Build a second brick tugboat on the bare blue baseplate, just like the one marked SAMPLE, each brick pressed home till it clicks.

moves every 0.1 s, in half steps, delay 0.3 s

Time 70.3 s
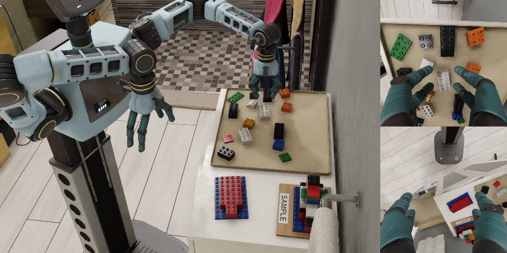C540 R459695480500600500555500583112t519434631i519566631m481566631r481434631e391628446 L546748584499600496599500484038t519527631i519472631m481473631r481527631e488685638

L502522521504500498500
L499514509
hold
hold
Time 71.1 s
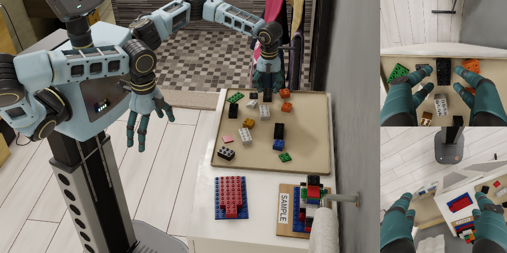C540 R459695479500600500555500583112t519434631i519566631m481566631r481434631e391628446 L550754600500600500599500483038t519527631i519472631m481473631r481527631e486687640

L496498495
hold
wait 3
L497506499500498500500
L497516497500494500500
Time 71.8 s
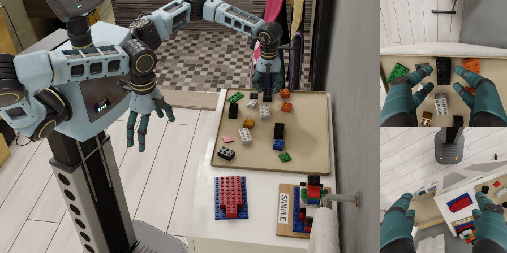C540 R459695479500600500555500583112t519434631i519566631m481566631r481434631e391628446 L550754599500600500599500483038t519527631i519472631m481473631r481527631e486687639

L497526497
L497530497
L497522499
L496514500t500495500i500505500m500504500r500495500
L497506499499500498500
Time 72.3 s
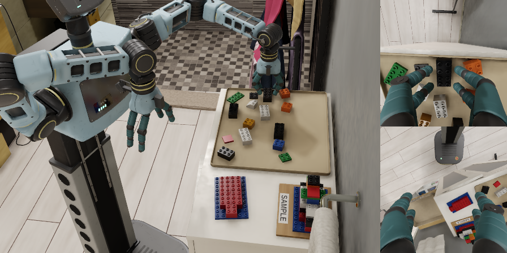C540 R459695479500600500555500583112t519434631i519566631m481566631r481434631e391628446 L550756599499600500599501485038t519527631i519472631m481473631r481527631e487686639

L497504499t500495500i500505500m500504500r500495500
Lt500495500i500505500m500504500r500495500
Lt500499500i500500501m500504500r500498500
Lt500494498i500510497m500509498r500491497
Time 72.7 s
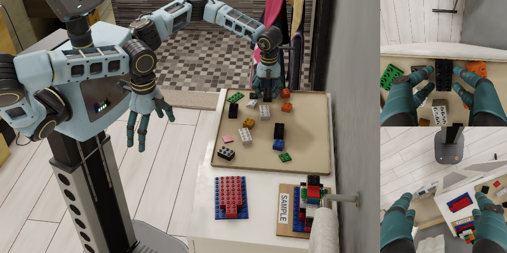C540 R459695479500600500555500583112t519434631i519566631m481566631r481434631e391628446 L550759599499600500599501486034t519525631i519475631m481475631r481525631e487686639

Lt500481492i500529487m500527488r500472487
Lt500471485i500542475m500541476r500458475
Lt500470484i500543472m500542473r500457473
Li500544471m500543472r500458472
L496498500i500545470m500544471r500457471
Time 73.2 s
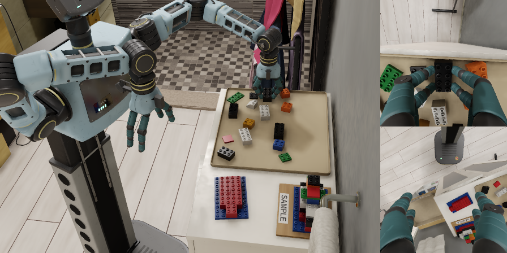C540 R459695479500600500555500583112t519434631i519566631m481566631r481434631e391628446 L550760599500600500599500486025t519520630i519478631m481479631r481520630e487686639

Lt500471484
hold
L497492499
L498482501
L497466499500504500500
L497450497500512500500
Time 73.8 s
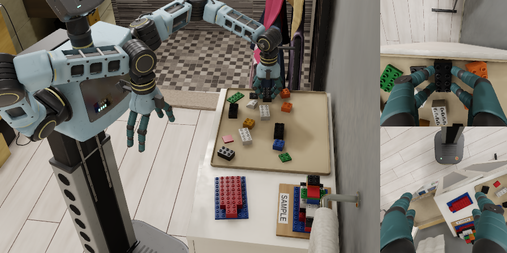C540 R459695479500600500555500583112t519434631i519566631m481566631r481434631e391628446 L550760599500600500599500486024t519519630i519479631m481479630r481520630e487687639

L490440482500522500500
L481440460500532500500
L468448431500540500500
L458460401500546500500
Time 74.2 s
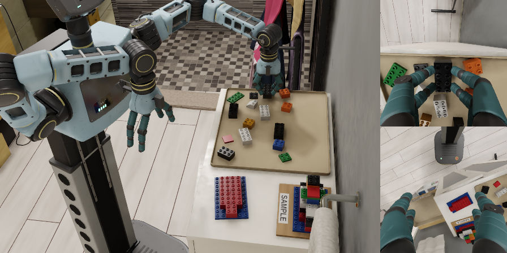C540 R459695480500600500555500583112t519434631i519566631m481566631r481434631e391628446 L550754599500600500598500482024t519519630i519479631m481479631r481520630e486686639

L449470380503548501500
L446480369501548502500
L442486364501548502500
Re502502499 L441492362498548501500e559470440
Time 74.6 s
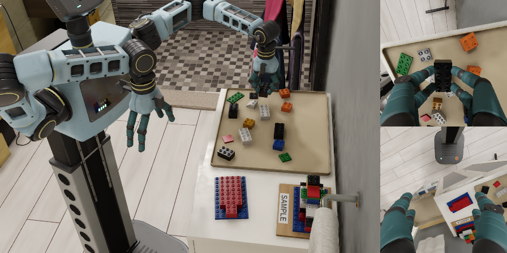C540 R459695480500600500555500583112t519434631i519566631m481566631r481434631e391628446 L546746587500600500592500461024t519519630i519479631m481479631r481520630e488685639

L440496360498548501500
L441496362498548501500
L439498363500548500500
L439498363498548501500
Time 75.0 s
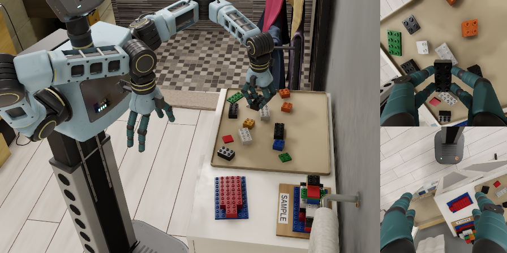C540 R459695479500600500555500583112t519434631i519566631m481566631r481434631e391628446 L538745568500600501581501441024t519519630i519479631m481479631r481520630e496682631

L440500360498548501500e554472386
L440500360498548501500e547472376
L440500360498548501500
L440500360498548501500t500471485i500545469m500544470
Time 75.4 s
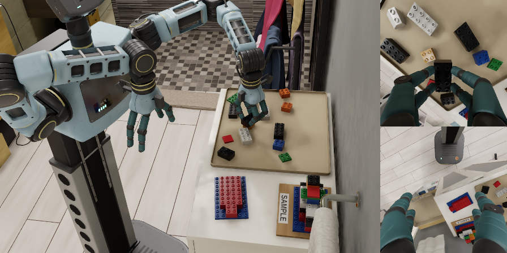C540 R459695479500600500555500583112t519434631i519566631m481566631r481434631e391628446 L529744544500600501559501420024t519519630i519479631m481479631r481520630e506677617

L440500360498548501500
L441502362498548501500
L444504369498546501500
L449508380498546501500
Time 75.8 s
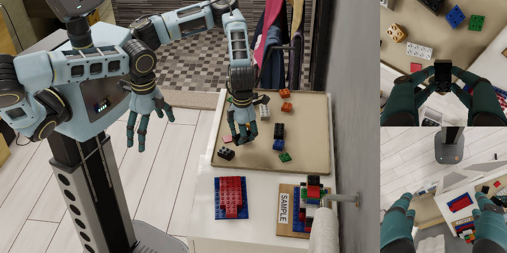C540 R459695479500600500555500583112t519434631i519566631m481566631r481434631e391628446 L520744521500600502536502407024t519519630i519479631m481479630r481520630e513673598

L455516400498544501500
L464522420497538499500
L474526444497526499500
L487524469497514499500
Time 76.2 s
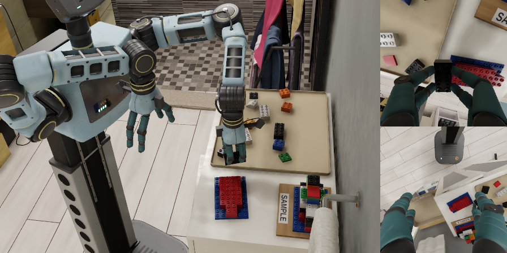C540 R459695479500600500555500583112t519434631i519566631m481566631r481434631e391628446 L512745501500600502511502401024t519519630i519479631m481479630r481520630e514673577

L494520485
hold
hold
hold
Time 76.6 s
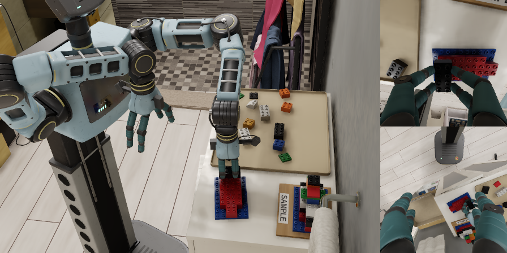C540 R458695479500600500555500583112t519434631i519566631m481566631r481434631e391628446 L508749492501600502497502400024t519519630i519479631m481479630r481520630e513676566

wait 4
L500500504
hold
Lt500472486
hold
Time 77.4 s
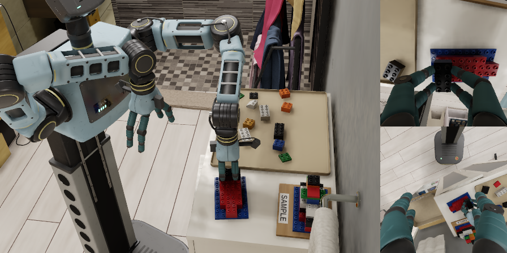C540 R459695479500600500555500583112t519434631i519566631m481566631r481434631e391628446 L508750491501600501496501400024t519519630i519479631m481479630r481520630e513677565

hold
L499500503
L499502503
L499506503
L499510503
L499510503
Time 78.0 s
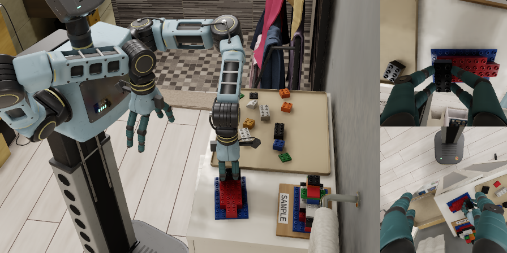C540 R459695479500600500555500583112t519434631i519566631m481566631r481434631e391628446 L508751492501600501496501400024t519519630i519479631m481479630r481520630e513677565

hold
hold
hold
L498500501
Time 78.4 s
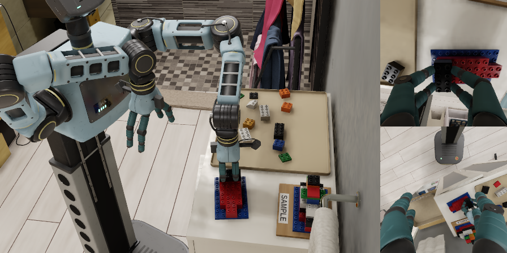C540 R459695479500600500555500583112t519434631i519566631m481566631r481434631e391628446 L508752492501600501496501400024t519519630i519479631m481479630r481520630e513678565

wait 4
L498500501499500503500
L497500499
Lm500544469r500457472
L498500501
L498502501
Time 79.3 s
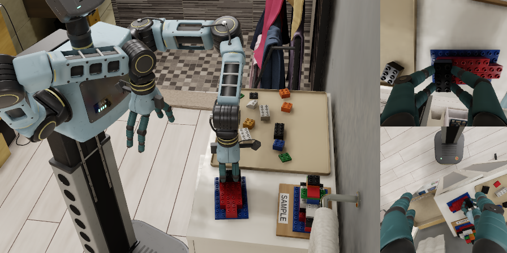C540 R459695479500600500555500583112t519434631i519566631m481566631r481434631e391628446 L508752492500600501496501400024t519519630i519479631m481479630r481520630e513678565

L498504501
L498510501
L498516501
L499522503e499508492
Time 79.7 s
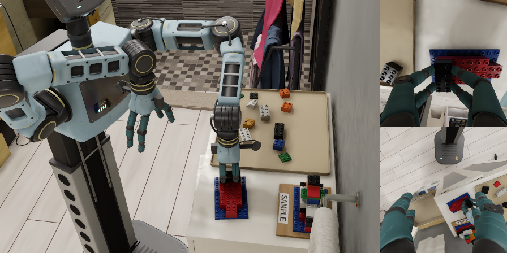C540 R459695479500600500555500583112t519434631i519566631m481566631r481434631e391628446 L508753492499600501496501400024t519519630i519479631m481479630r481520630e513678565

L499530503i500545468r500457471e499512492
L499532503e499512492
L498530501501500502500t500469483i500545469m500544470r500456469e499512492
hold
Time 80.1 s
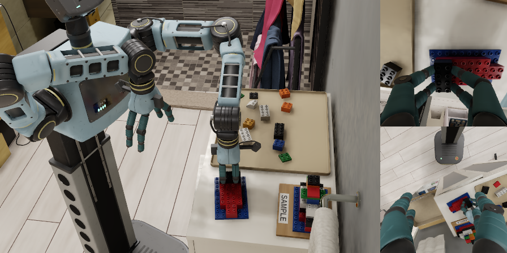C540 R458695480500600500555500583112t519434631i519566631m481566631r481434631e391628446 L508754492500600501496501400024t519519630i519479630m481479630r481520630e513679565

hold
hold
L499512503t500476489i500537480m500536480r500464480
L499502503t500492497i500514495m500514495r500487495
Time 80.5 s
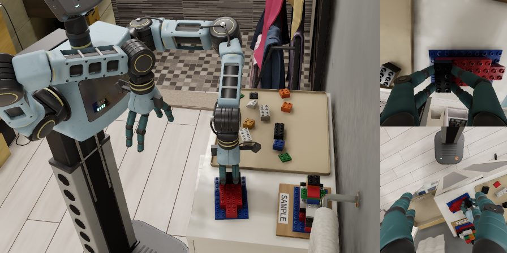C540 R458695480500600500555500583112t519434631i519566631m481566631r481434631e391628446 L508755491499600501496501400024t519519629i519479630m481479630r481519630e512679564

L499500503t500501500i500499500m500499500r500501500
L499498503t500503500i500497500m500497500r500503500
L497490503t500503500i500497500m500497500r500503500
L497478503
L497464508500508500500
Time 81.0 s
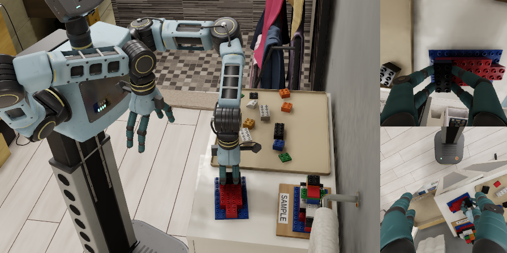C540 R459695479500600500555500583112t519434631i519566631m481566631r481434631e391628446 L508754491499600501496501400028t519521630i519476630m481477630r481521630e512679564

L497456514500516500500t500502500r500502500
L502458536500530500500t500503501i500499500m500499500r500503500
L505466559500540500500t500503502m500498501r500503501
L507476577500546500500t500503501
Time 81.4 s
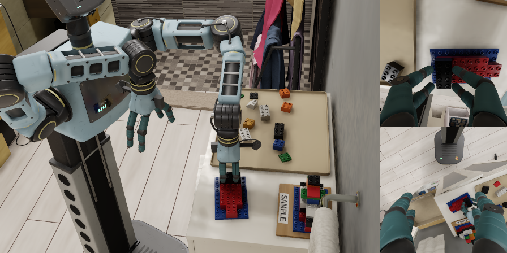C540 R459695479500600500555500583112t519434631i519566631m481566631r481434631e391628446 L508751492499600501494501400033t519523630i519474630m481475630r481524630e513677565

L508484590500548500500i500499501r500502501
L508490596500550500500
L508494596500550500500
L508496596501550502500
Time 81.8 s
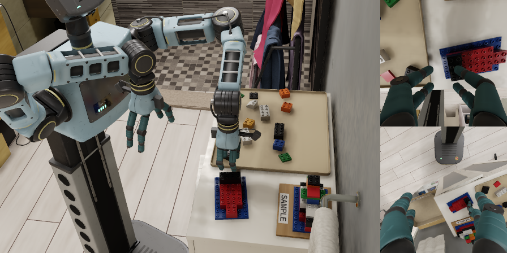C540 R458695479500600500555500583112t519434631i519566631m481566631r481434631e391628446 L509746501500600501473501404037t519527631i519473630m481473631r481527631e514674573

L508498596501550502500
L507500597503550501500
L507500597502550499500
L507500597502550499500e474504592
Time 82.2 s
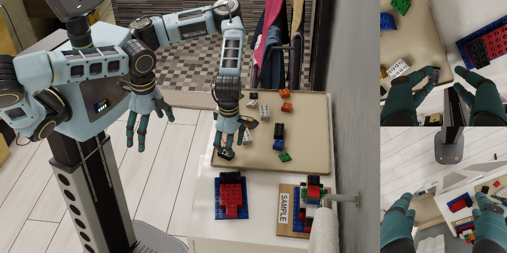C540 R459695479500600500555500583112t519434631i519566631m481566631r481434631e391628446 L511745516500600500448500415039t519528631i519473631m481472631r481527631e514674589

L508500596500550500500
L508500596501550502500
L508500595501550502500
L508500595503550501500
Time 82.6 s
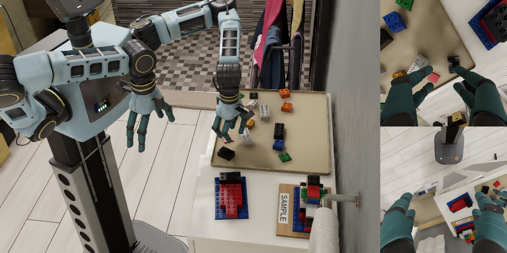C540 R459695479500600500555500583112t519434631i519566631m481566631r481434631e391628446 L512745532500600500426500433039t519528631i519473631m481472631r481527631e511676605

L508500595502550499500
L508502595502550499500
L506504595500550500500
L506506595500550500500
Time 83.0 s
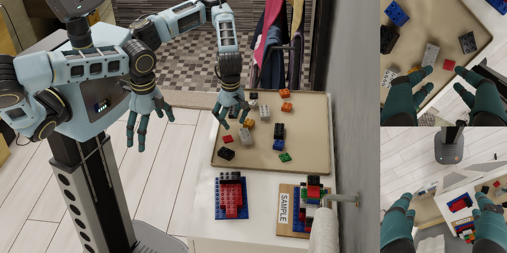C540 R459695479500600500555500583112t519434631i519566631m481566631r481434631e391628446 L514745547500600500410500456039t519528631i519473631m481472631r481527631e505678620

L508510595503550501500
L507516593502552499500
L507520588502550499500
L506528576502542499500
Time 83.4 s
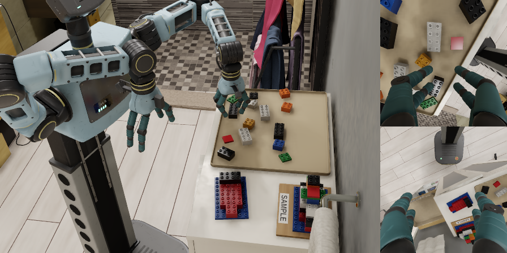C540 R459695479500600500555500583112t519434631i519566631m481566631r481434631e391628446 L515746562500600500402500482039t519528631i519473631m481472631r481527631e494683633

L503532558502534499500
L500532537
L499526518
L498516505500504500500
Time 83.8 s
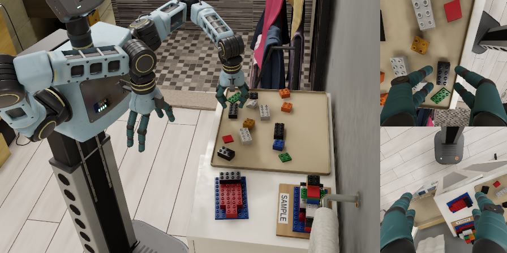C540 R459695480500600500555500583112t519434631i519566631m481566631r481434631e391628446 L517749575500600500400500506039t519528631i519473631m481472631r481527631e482688642

hold
hold
hold
hold
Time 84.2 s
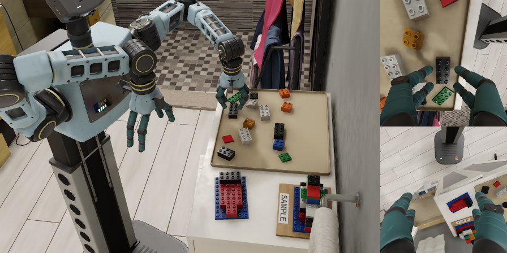C540 R459695479500600500555500583112t519434631i519566631m481566631r481434631e391628446 L517753579500600500401500515039t519528631i519473631m481472631r481528631e478689644

hold
hold
L497498497
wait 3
L499508498
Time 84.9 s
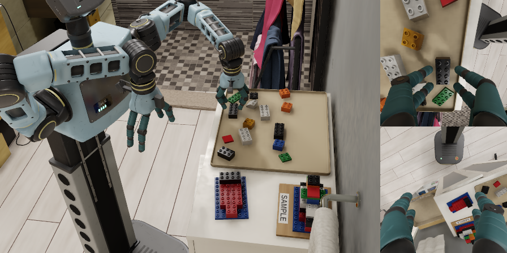C540 R459695479500600500555500583112t519434631i519566631m481566631r481434631e391628446 L517754579500600500401500515039t519528631i519473631m481472631r481527631e478689644

L500518496
L500528496
L498530496
L497524499
Lt500495500i500506500m500505500r500495500
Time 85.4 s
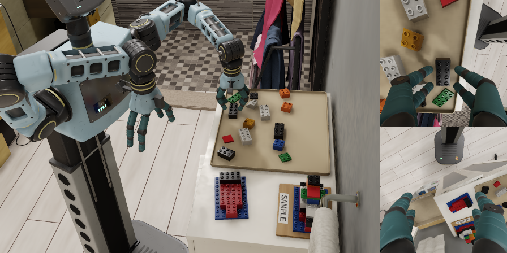C540 R459695480500600500555500583112t519434631i519566631m481566631r481434631e391628446 L517755579500600500401500515039t519528631i519473631m481472631r481527631e479689644

L497506499
L497502499t500495500i500506500m500505500r500495500
L497502499t500495500i500506500m500505500r500494500
Lt499500500i500502500m500501500r500498500
